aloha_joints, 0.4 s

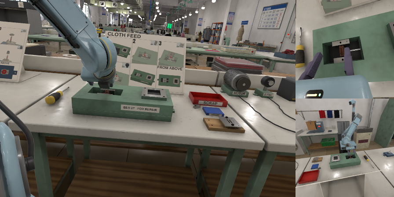R joints -39 38 -58 131 121 50 43, 577 -33 96, 77 1 -64, 1 -100 0, 60. Torso joints 436. Base. Camera -56 -173 298, 93 -1 -36, 3 -100 8
[-0.682, 0.671, -1.014, 2.290, 2.108, 0.868, 0.751, 0.84, 0.436, 0.000, 0.000, 0.000]

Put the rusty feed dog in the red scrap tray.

[-0.668, 0.727, -0.992, 2.273, 2.139, 0.900, 0.739, 0.36, 0.436, 0.000, 0.000, 0.000]
